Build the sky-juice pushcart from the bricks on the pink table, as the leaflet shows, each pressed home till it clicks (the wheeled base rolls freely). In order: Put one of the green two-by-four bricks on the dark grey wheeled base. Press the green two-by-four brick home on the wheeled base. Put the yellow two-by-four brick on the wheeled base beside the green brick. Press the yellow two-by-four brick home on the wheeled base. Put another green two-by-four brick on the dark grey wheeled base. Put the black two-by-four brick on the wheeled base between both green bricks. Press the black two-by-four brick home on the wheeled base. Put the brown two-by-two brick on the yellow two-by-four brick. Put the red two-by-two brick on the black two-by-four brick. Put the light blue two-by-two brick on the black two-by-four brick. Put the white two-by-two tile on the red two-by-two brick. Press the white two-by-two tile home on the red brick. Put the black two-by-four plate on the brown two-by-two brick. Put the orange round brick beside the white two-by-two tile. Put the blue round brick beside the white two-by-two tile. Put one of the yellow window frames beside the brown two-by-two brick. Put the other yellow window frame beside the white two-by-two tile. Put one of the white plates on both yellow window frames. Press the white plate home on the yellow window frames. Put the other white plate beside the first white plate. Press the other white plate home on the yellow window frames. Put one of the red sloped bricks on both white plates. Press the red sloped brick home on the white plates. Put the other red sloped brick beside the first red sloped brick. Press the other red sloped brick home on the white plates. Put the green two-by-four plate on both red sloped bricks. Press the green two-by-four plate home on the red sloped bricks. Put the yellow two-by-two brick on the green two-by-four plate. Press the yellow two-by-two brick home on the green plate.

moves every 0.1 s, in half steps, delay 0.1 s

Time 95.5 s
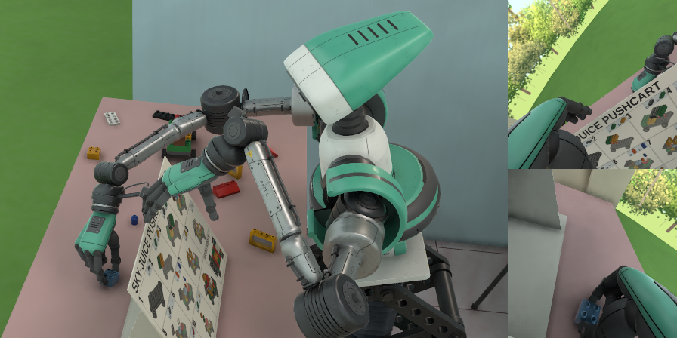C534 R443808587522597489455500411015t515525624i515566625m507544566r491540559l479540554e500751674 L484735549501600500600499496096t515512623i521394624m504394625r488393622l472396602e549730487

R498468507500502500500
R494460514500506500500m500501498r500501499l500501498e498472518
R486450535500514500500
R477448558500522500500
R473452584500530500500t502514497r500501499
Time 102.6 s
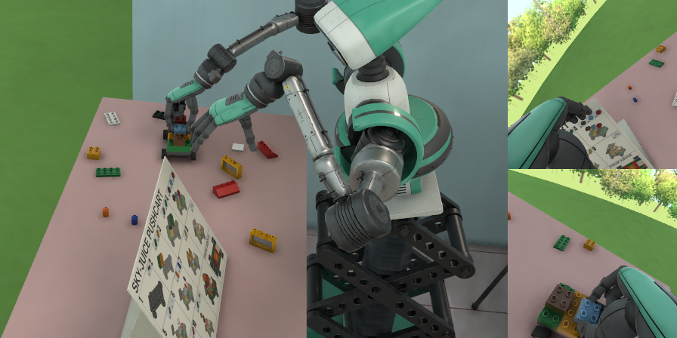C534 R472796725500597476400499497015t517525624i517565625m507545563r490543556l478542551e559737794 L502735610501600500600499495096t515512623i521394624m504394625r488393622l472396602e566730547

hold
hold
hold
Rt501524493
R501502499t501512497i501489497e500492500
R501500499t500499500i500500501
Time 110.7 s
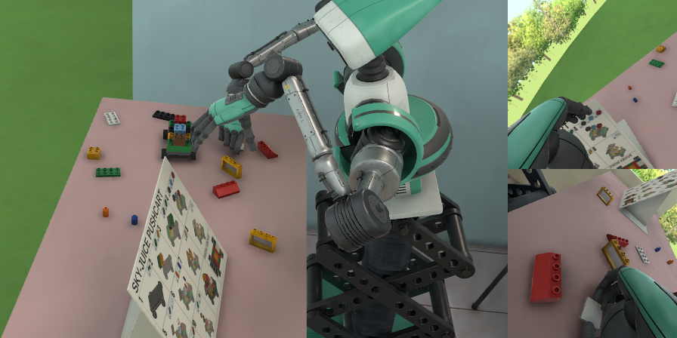C534 R513815730500600500490500401019t516521607i517566608m506543574r490540566l478539560e576741799 L502735610501600500600499495096t515512623i521394624m504394625r488393622l472396602e566730547

R500496500i500497499m500500497r500500497
R500490500i501496499m500500497r500500497l500500498
R500482500m500500497l500500498
R500476500m500500497r500500497l500500498
R500478500m500500497l500501498
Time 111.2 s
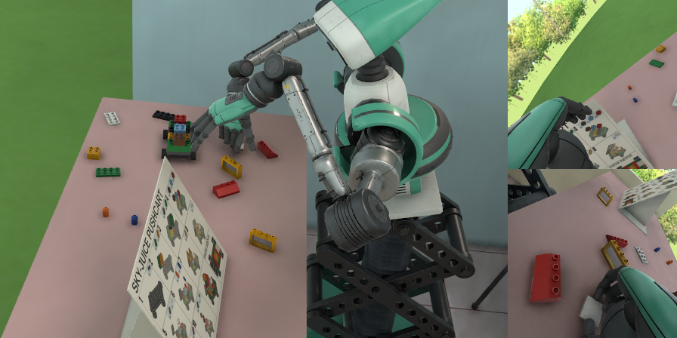C534 R513814730500600500490500401016t517525607i518567607m506544569r491540561l479539556e577741800 L502735610501600500600499495096t515512623i521394624m504394625r488393622l472396602e566730547

hold
Rm500501498r499501498l500501498
hold
hold
R500488500m500500499r500502499
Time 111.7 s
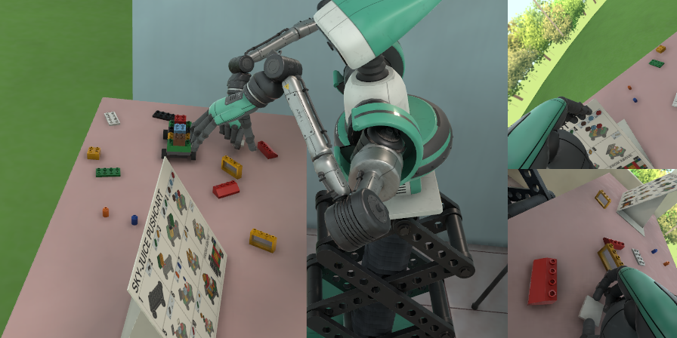C534 R513811730500600500490500401016t517525607i518567607m506545565r490541558l478541553e578740800 L502735610501600500600499495096t515512623i521394624m504394625r488393622l472396602e566730547

R500476500
R494460500
R487452501
R469448504501498499500
R450452508503496497500
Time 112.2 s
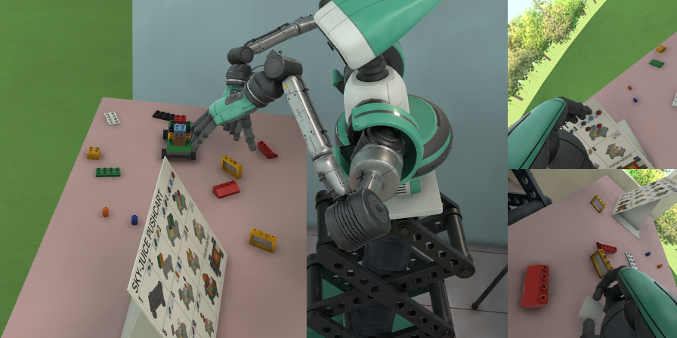C534 R511803730500600500490500400016t517525607i518567607m506544564r490542557l478541552e578739800 L502735610501600500600499495096t515512623i521394624m504394625r488393622l472396602e566730547

R423454511504494496500
R403458512504492496500e411480470
R392462515504492496500e401478460
R390466516506492497500e407482455
R399474514506492497500e415490451
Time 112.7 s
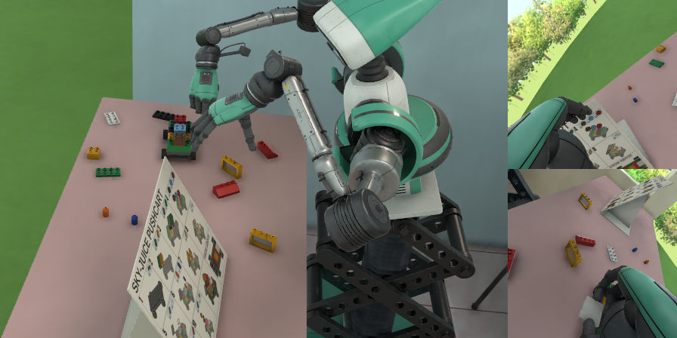C534 R489792733504600503496504400016t517525607i518567607m506544564r490542557l478541552e561735794 L501735610501600500600499495096t515512623i521394624m504394625r488393622l472396602e565730547

R412486510506494497500e425494450
R439500507504496499500e445498461
R464510505
R486518505503498500500
R494518503
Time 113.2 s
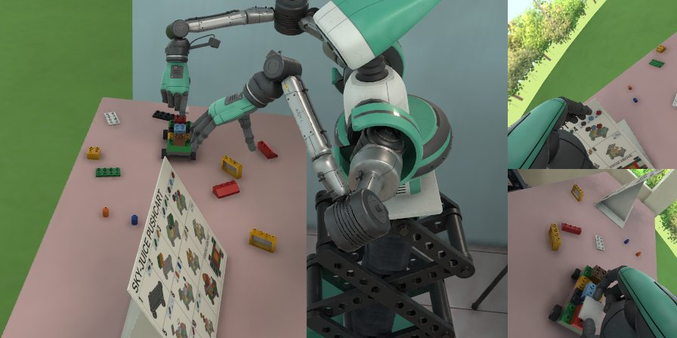C534 R473791736506600507500507400016t517525607i518567607m506544564r490542557l478541552e545734784 L501735610501600500600499495096t515512623i521394624m504394625r488393622l472396602e565730547

R497514500
R499510501
R500506500
hold
hold
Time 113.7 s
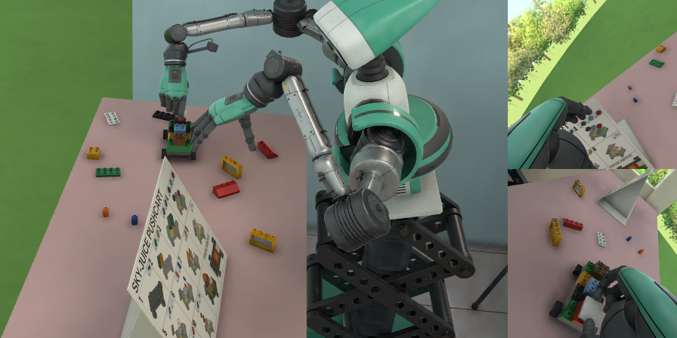C534 R472794736505600508501507400016t517525607i518567607m506544564r490542557l478541552e543735783 L502735610501600500600499495096t515512623i521394624m504394625r488393622l472396602e566730547

hold
R497504503500502497500
R496508504503502494500
R497512503503502494500
R500510500
hold
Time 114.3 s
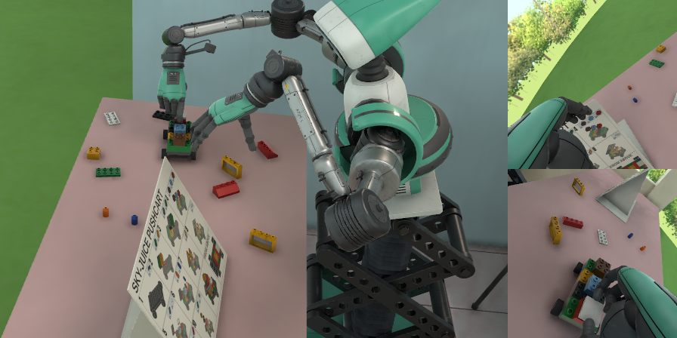C534 R472796736509599509500509400016t517525607i518567607m506544564r490542557l478541552e542736782 L502735610501600500600499495096t515512623i521394624m504394625r488393622l472396602e566730547

R500502500
hold
hold
hold
R500500500t500501499i500498500
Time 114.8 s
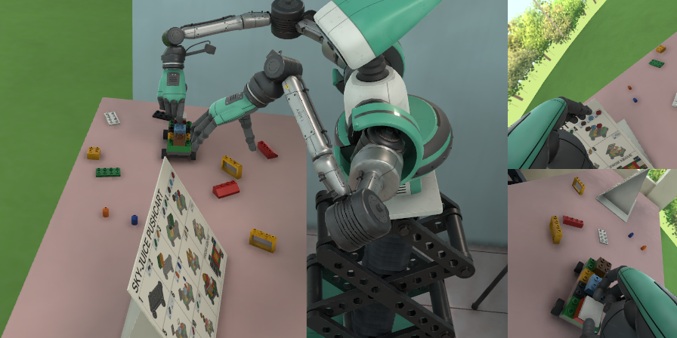C534 R472796736508599509500509400016t517525607i518567607m506544564r490542557l478541552e542736782 L502735610501600500600499495096t515512623i521394624m504394625r488393622l472396602e566730547

R501498501t499500500i500499500
Rt500499500i500501500
R500498500t500498500i500502500
Rt500497500i500503500
Rt499495500i499506500m500500502r500500502l500500502
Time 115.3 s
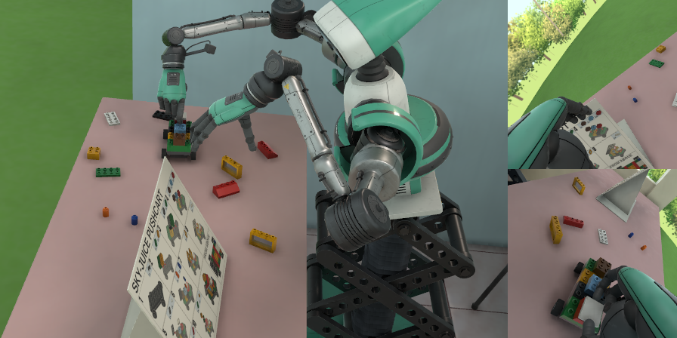C534 R472796736508599509500509400018t517523607i518568608m506544564r490542557l478541552e542736782 L502735610501600500600499495096t515512623i521394624m504394625r488393622l472396602e566730547

R500496500t499494500i499507500m500499505r500500503
R500492500m500499507r500500504l501497503
R500484500i499503500m500500506r500498506l501498503
R501480504499500501500m500500504r500498504l501499503
R501486528490496509500m500500503r500498503l500500502
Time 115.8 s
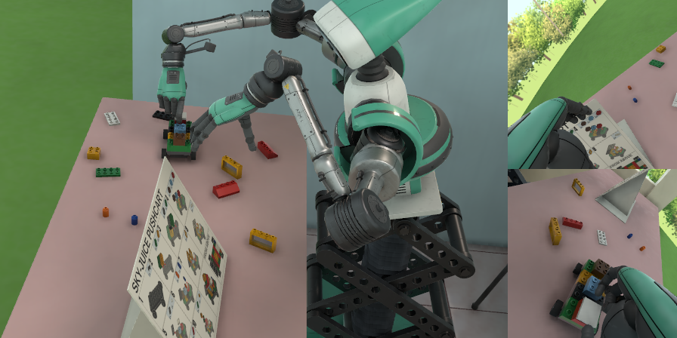C534 R472794736508599509500509400028t516517607i516576608m506544572r490541563l479538556e542736782 L502735610501600500600499495096t515512623i521394624m504394625r488393622l472396602e566730547

R502494552481494517500r500500502l500500502
R502500547484496515500
hold
Rl500501501
hold
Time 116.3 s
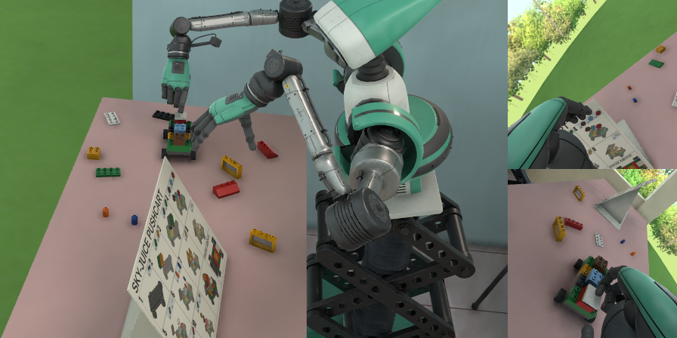C534 R472793744499600499502499400028t516517607i516576608m506543574r490541566l479539559e548738787 L502734610501600500600499495096t515512623i521394624m504394625r488393622l472396602e566730547

hold
R499506501500498500500
R499514501501498499500e492496494
R500522503
R500524503
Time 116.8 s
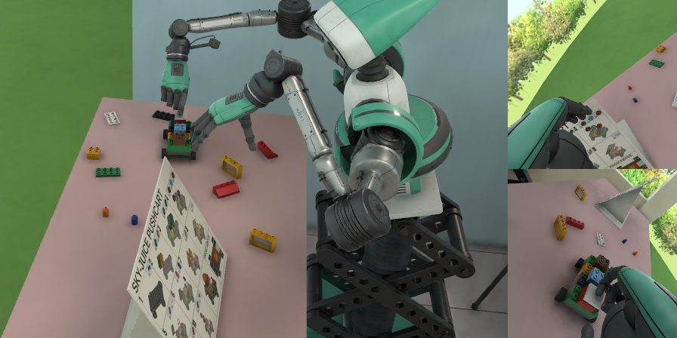C534 R471795744500600500503500400028t516517607i516576608m506543574r490541566l478539559e547738786 L502734610501600500600499495096t515512623i521394624m504394625r488393622l472396602e566730547

R501526504
R500528506
R500528506i499503503
R501524504i499504504
Ri498505506
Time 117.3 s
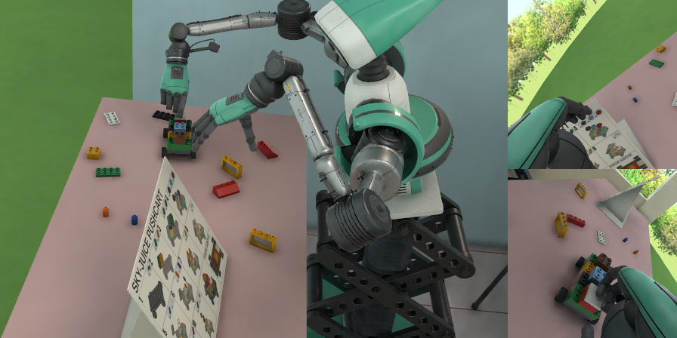C534 R471797744499600498503498400026t516517607i517573604m506543574r490541566l478539559e547739786 L502735610501600500600499495096t515512623i521394624m504394625r488393622l472396602e566730547

R501520504i498506506
R503510503i498507507
R503498500i498508507
R501486499
R500480497i499506504
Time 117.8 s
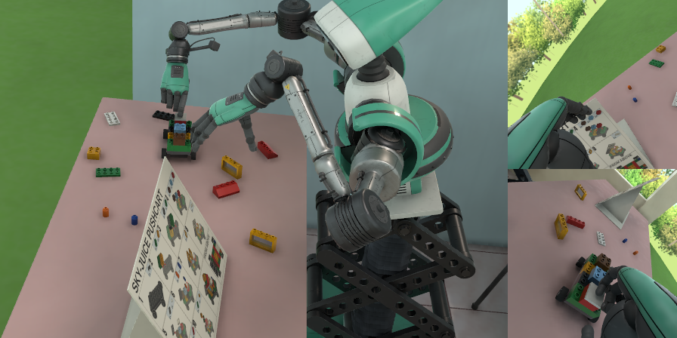C534 R471795744500600499503499400029t516517607i516578608m506543574r490541566l478539559e547738786 L502735610501600500600499495096t515512623i521394624m504394625r488393622l472396602e566730547

R499484499i499503502
R500490500i500497498
Ri501495497
Ri501495497
hold
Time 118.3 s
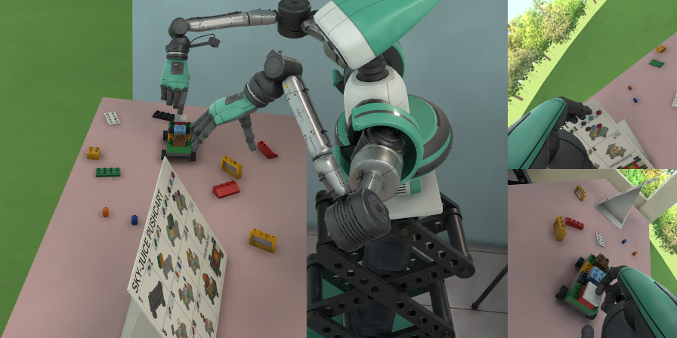C534 R471793744500600500503500400029t516517607i516577608m506543574r490541566l478539559e547737786 L502734610501600500600499495096t515512623i521394624m504394625r488393622l472396602e566730547

R500496500t500501500i500501500
R501488499i500499500
R500482500500502500500
R500482503499508501500
R498488504499520501500
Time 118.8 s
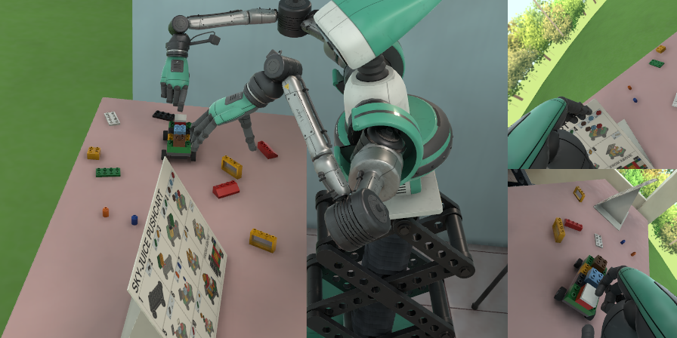C534 R471791744500600500502500400027t516518607i516576608m506543574r490541566l478539559e547737786 L502735610501600500600499495096t515512623i521394624m504394625r488393622l472396602e566730547

R498492507499532501500
R497496508497538500500e529492520
R497498508497540500500
R497500508497540500500
R497502508499540501500
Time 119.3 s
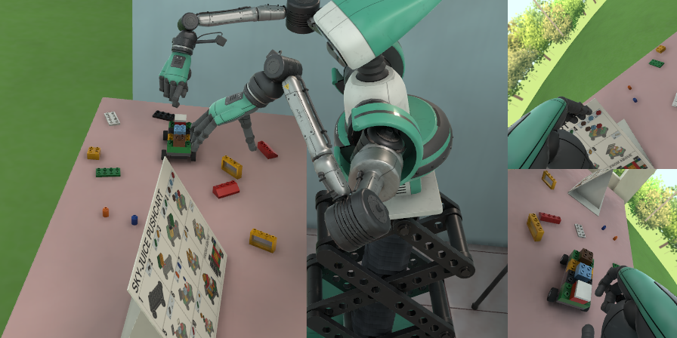C534 R470789745499600498474498404027t516518607i516576608m506543574r490541566l478539559e553735790 L502735610501600500600499495096t515512623i521394624m504394625r488393622l472396602e565730547

R495502510499540501500
R495502510499540501500
R495504510497540503500
R497504508497540503500
R497504508499540501500
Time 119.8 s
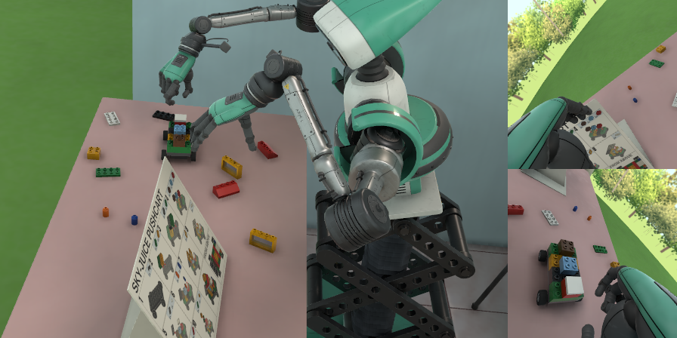C534 R469790748497600497442496419027t516518607i516576608m506543574r490541566l478539559e561736794 L502735610501600500600499495096t515512623i521394624m504394625r488393622l472396602e565730547

R497504508499542501500e522494510
R497504508500542503500e521490508
R495502507498540504500
R497502508499540501500
R497506508499540501500
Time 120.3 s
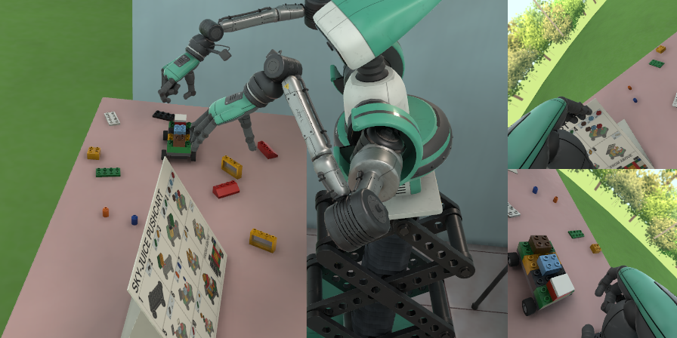C534 R468791750495600497417494444027t516518607i516576608m506543574r490541566l478539559e566734797 L502734610501600500600499495096t515512623i521394624m504394625r488393622l472396602e565730547

R495504510500540503500
R495504510500540503500
R497504508500542503500
R495504507500542503500
R495504507500542503500
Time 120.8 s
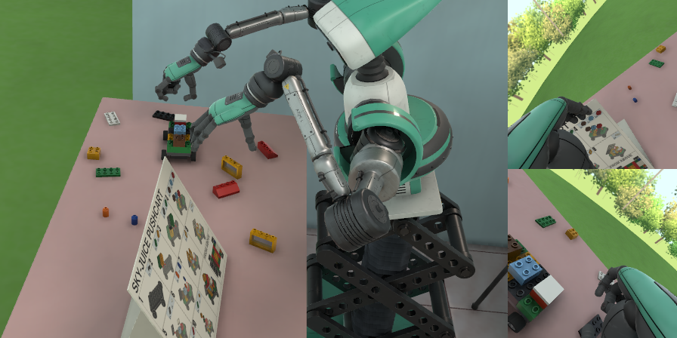C534 R467792752492600499403492476027t516518607i516576608m506543574r490541566l478539559e569735797 L502735610501600500600499495096t515512623i521394624m504394625r488393622l472396602e565730547

R494504508500540503500
R497504508500540503500
R495504510500540503500
R497504508500542503500e478492490
R495506507500542503500
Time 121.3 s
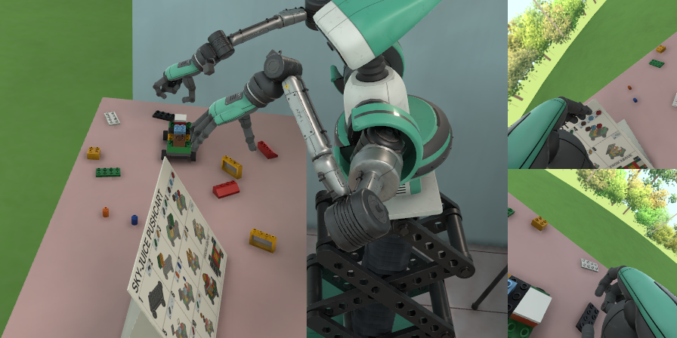C534 R466794755490599502402490515027t516518607i516576608m506543574r490541566l478539559e566735796 L502735610501600500600499495096t515512623i521394624m504394625r488393622l472396602e565730547

R495504507500540503500
R495506507501540501500
R495504510501540501500
R494506508503540503500
R494506508503540503500
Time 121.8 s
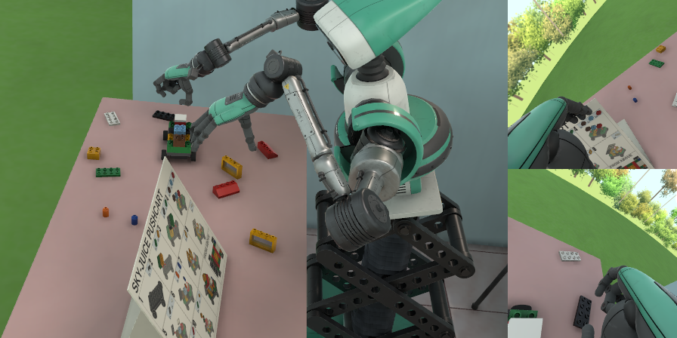C534 R464795757489599506413487548027t516518607i516576608m506543574r490541566l478539559e559734793 L502735610501600500600499495096t515512623i521394624m504394625r488393622l472396602e566730547

R495506507501542501500
R495504510501542501500e463494477
R497506508501540501500
R495504507504540502500
R495506507503540500500
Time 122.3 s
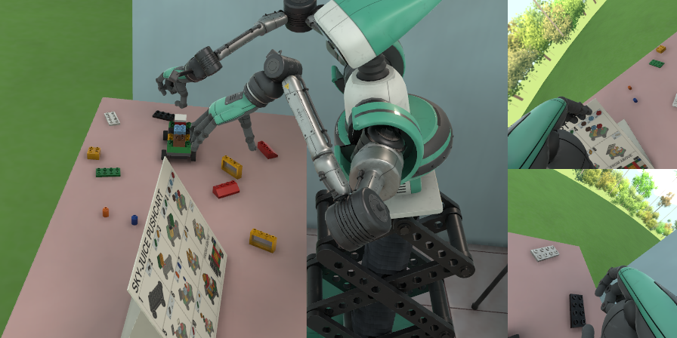C534 R463796759490599510433486573027t516518607i516576608m506543574r490541566l478539559e551734789 L502734610501600500600499495096t515512623i521394624m504394625r488393622l472396602e566730547

R493504507503540500500
R494506508503540500500
R495506507503540503500e463502469
R497506508503540503500e466502469
R494506508503540500500e466504466
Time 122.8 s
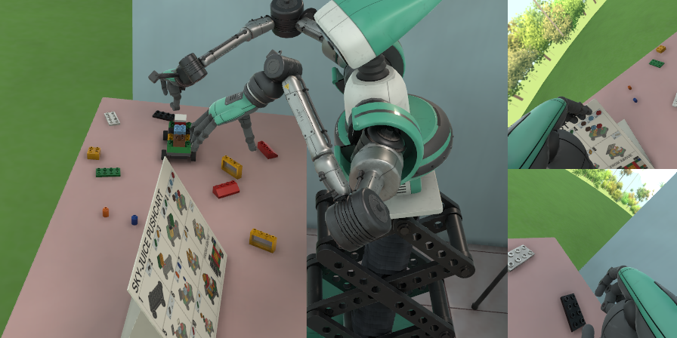C534 R462798761493599515462483591027t516518607i516576608m506543574r490541566l478539559e542735781 L502735610501600500600499495096t515512623i521394624m504394625r488393622l472396602e566730547

R494504508503540500500
R494506508503540500500
R494508508503540500500
R494510508503540500500
R494512508503540500500
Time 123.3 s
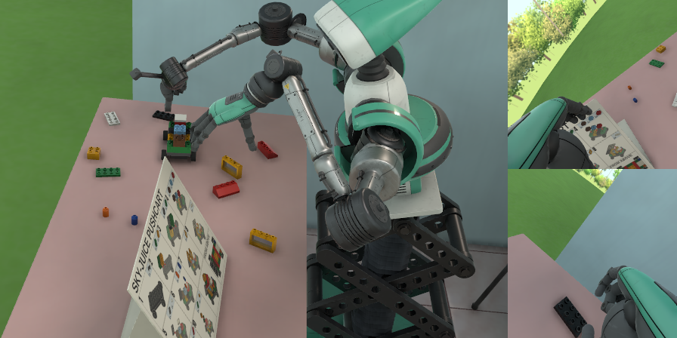C534 R461800763500598519496481598027t516518607i516576608m506543574r490541566l478539559e534737773 L502735610501600500600499495096t515512623i521394624m504394625r488393622l472396602e566730547

R495512507503538500500
R495514507503532500500
R497518506503526500500
R498520504503518500500
R500518503500512500500
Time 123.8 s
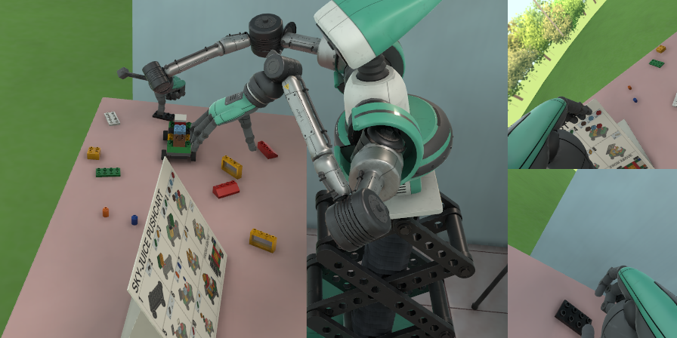C534 R460804765506598520525479594027t516518607i516576608m506543574r490541566l478539559e527743762 L502735610501600500600499495096t515512623i521394624m504394625r488393622l472396602e566730547

R500514503500506500500
R500508503
R500506500
hold
hold
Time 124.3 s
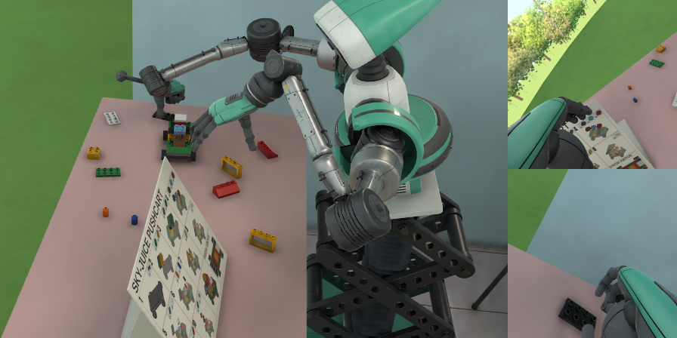C534 R460807765506598520528479594027t516518607i516576608m506543574r490541566l478539559e527744761 L502735610501600500600499495096t515512623i521394624m504394625r488393622l472396602e566730547

R500498500
hold
hold
R500498500
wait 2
R499510501500502500500
R497522500500504500500e494506487
R497530500500504500500
R499528501
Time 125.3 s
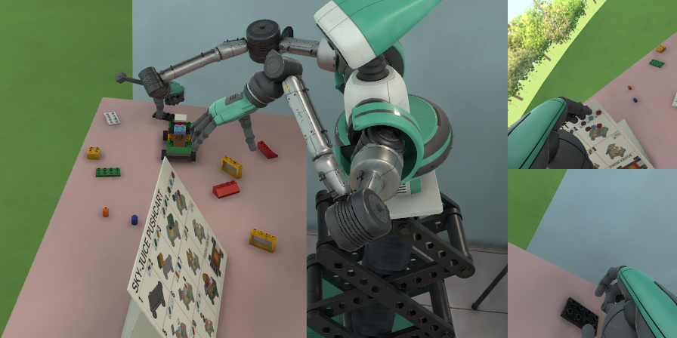C534 R459809765507598520529479593027t516518607i516576608m506543574r490541566l478539559e526745759 L502735610501600500600499495096t515512623i521394624m504394625r488393622l472396602e566730547

R500524500
R500516500
R500508500
hold
Rt501500500
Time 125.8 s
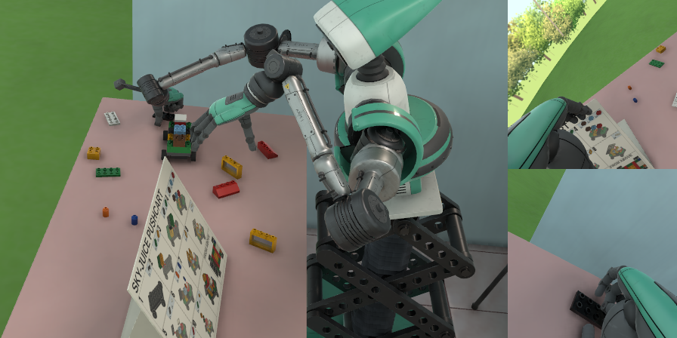C534 R459814765506598520530479593026t516518606i516576608m506543574r490541566l478539559e525748757 L502734610501600500600499495096t515512623i521394624m504394625r488393622l472396602e565730547

R501504501
Rt501499500
Rt502505500i501495500
Rt501504500
Ri501495499
Ri500495500
Rt500502500i500495500
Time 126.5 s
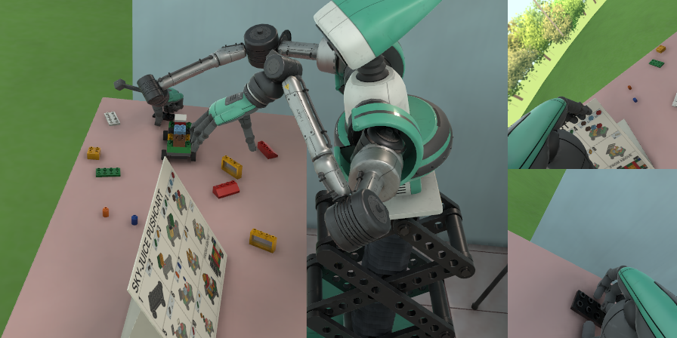C534 R459814765506598520530479593021t516521606i517571608m506543574r490541566l478539559e525748757 L502735610501600500600499495096t515512623i521394624m504394625r488393622l472396602e565730547

Rt500501500i500495500
Rt500497500i501495500
Ri501495500
Ri501495500
R501502501500500500500i500495500
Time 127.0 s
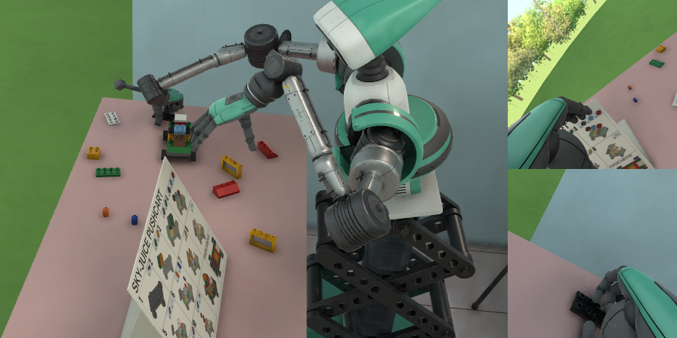C534 R459814765506598520530479593017t516521606i518563608m506543574r490541566l478539559e525748757 L502735610501600500600499495096t515512623i521394624m504394625r488393622l472396602e565730547

Ri500495500
Ri500495500
Ri501495500
Rt500501500i500499499
Rt500504500i500498498m500500498r500500498l501500498
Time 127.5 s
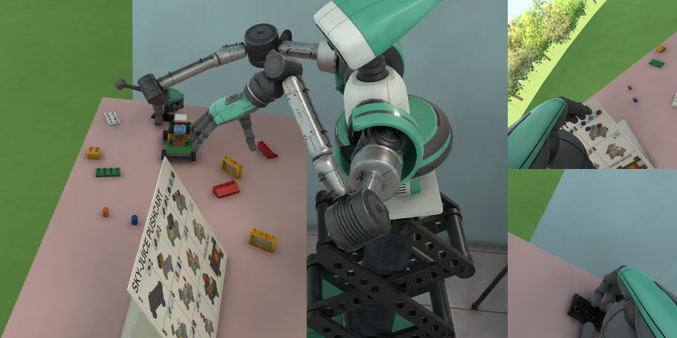C534 R459814766506598520530480593016t516519606i518557608m506543574r490541566l478539559e525748758 L502735610501600500600499495096t515512623i521394624m504394625r488393622l472396602e565730547

Rm500500497r500500497
R500500500i501495498m500500497l501500497
R501492501m500500497r500500497
R501484501m500500497r500500497l500500498
R501476501i501496498m500500497r500500497l500500498
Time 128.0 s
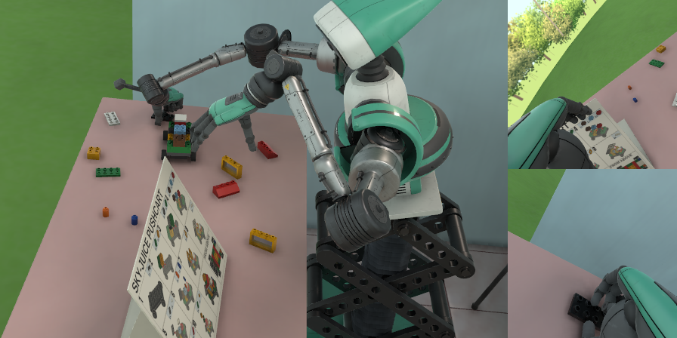C534 R459813765506598520530480593014t516522607i518558608m506543571r490540563l479539556e525747758 L502735610501600500600499495096t515512623i521394624m504394625r488393622l472396602e565730547

R501478499m500500497l500501498
Rm500501498r500501498
R500496500
hold
hold
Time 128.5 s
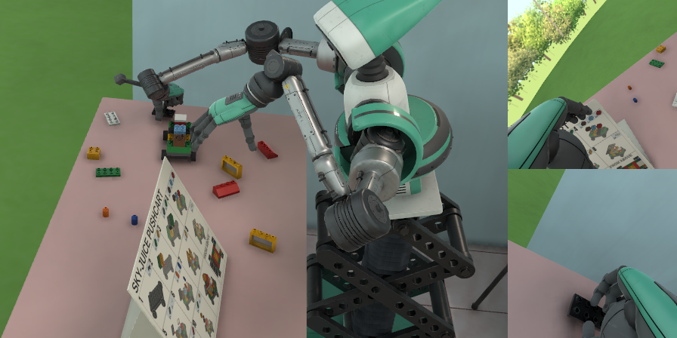C534 R459810766506598520530479593014t516522607i519558608m506544567r490541559l479541554e526746759 L502735610501600500600499495096t515512623i521394624m504394625r488393622l472396602e565730547

R501488499
R501476499t501502498
R502460493
R505448487e501470507
R508432471497496500500m500500499e501448507
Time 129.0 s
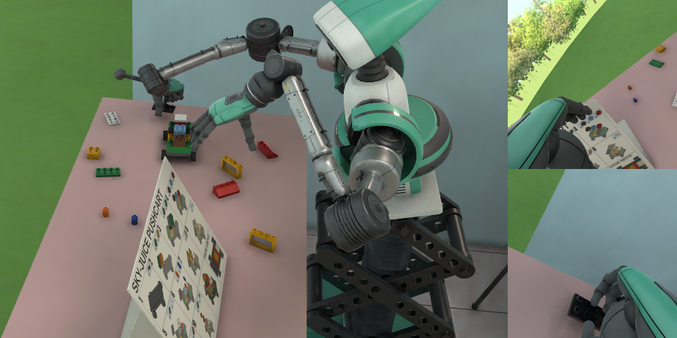C534 R459804765506598520530479593015t517522607i519558608m506544567r490541559l479541554e526744760 L502735610501600500600499495096t515512623i521394624m504394625r488393622l472396602e565730547

R512424454497494500500l500500499e500432500
R519426434497492500500r499501499e499424490
R524436422496492498500i500495498m500500499e501422480
R525448415494490500500r500501499e499426472
R526456409494490500500l500501499e499432463
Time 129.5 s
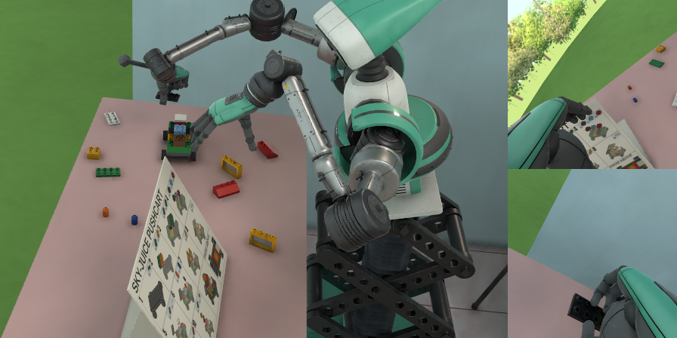C534 R463787750505598517524482595014t517522607i518558609m506544565r490542558l478541553e526728759 L502735610501600500600499495096t515512623i521394624m504394625r488393622l472396602e565730547

R529468404494488500500e496444457
R527476399493488498500e498454456
R527490399493488498500e492472453
R527500402493490498500e491476449
R524516411494490500500e491486451
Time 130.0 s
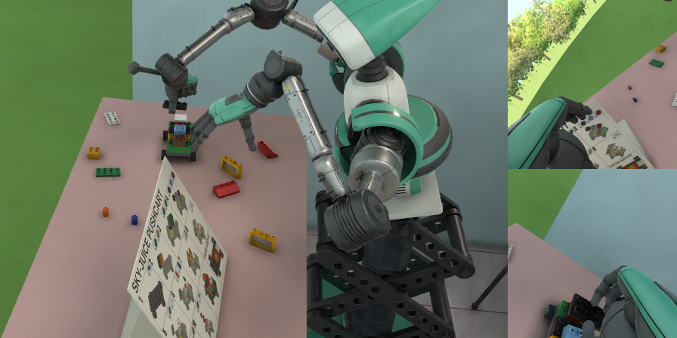C534 R470781725503599513514487598014t517522607i518558609m506544565r490542558l478542552e525715749 L502735610501600500600499495096t515512623i521394624m504394625r488393622l472396602e565731547

R522528423494490500500e489502458
R515536446e490516474
R509532468497496500500e491514481
R505528485
R503524492499498499500
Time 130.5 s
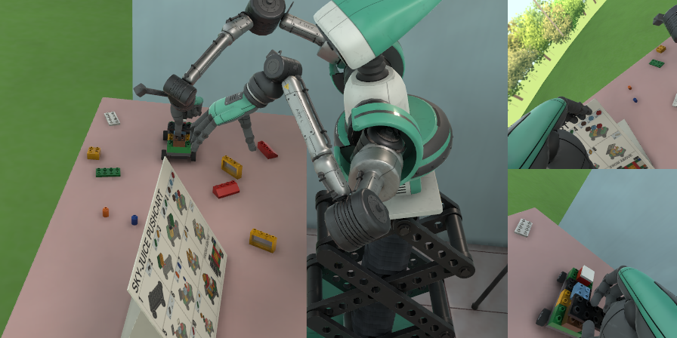C534 R474788710502599510508489599014t517522607i518558609m506544565r490542558l478542552e523715739 L502735610501600500600499495096t515512623i521394624m504394625r488393622l472396602e566730547

R500514497
R500510500
hold
hold
hold
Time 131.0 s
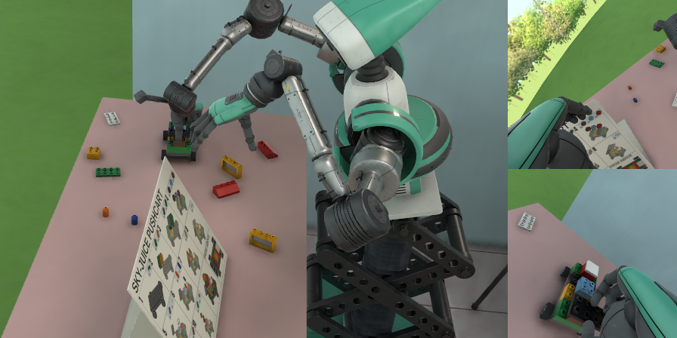C534 R474792710503599510508490599014t517522607i518558609m506544565r490542558l478542552e522717739 L502735610501600500600499495096t515512623i521394624m504394625r488393622l472396602e565730547

R499500493506498500500
R498502489511494498500
R498506489
R499510496506498500500
R500514500501500501500
R501516501
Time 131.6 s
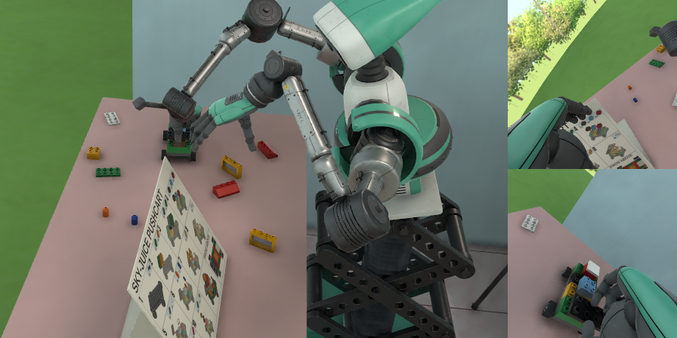C534 R473793708504599516505484599014t517522607i518558609m506544565r490542558l478542552e521718735 L502735610501600500600499495096t515512623i521394624m504394625r488393622l472396602e565731547

hold
hold
hold
R500500500
hold
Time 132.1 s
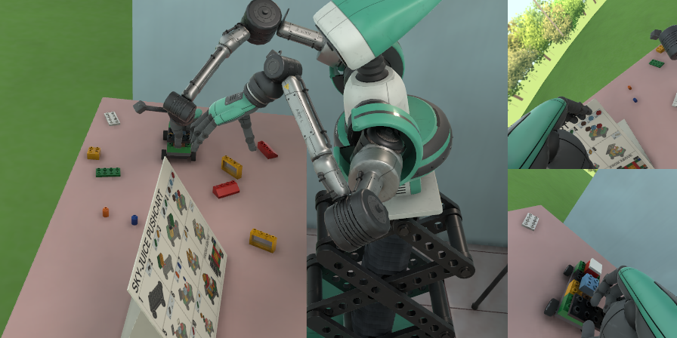C534 R473795708503599516505484599014t517522607i518558609m506544565r490542558l478542552e521719734 L502735610501600500600499495096t515512623i521394624m504394625r488393622l472396602e565731547

Rt499504499i501494497m500500499r500500499
R500502500497500500500t499505498i501492496
R501504501494500500500t499505498m500500498l500500499
R501508501i502492495r499501499
R501510501m500501499
